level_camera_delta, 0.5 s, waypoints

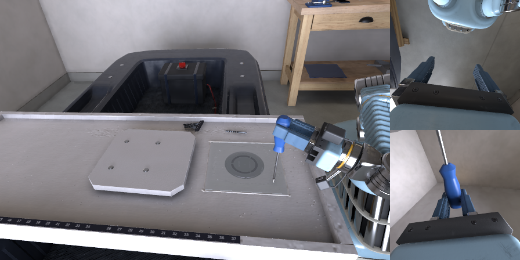R 174 337 458, -82 -20 53, -54 0 -84, 29. L 799 337 517, 0 100 0, 99 0 -13, 94. Camera 1298, -4 59 81, 100 7 0

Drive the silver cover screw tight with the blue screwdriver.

R499501500500466499471 L499500500
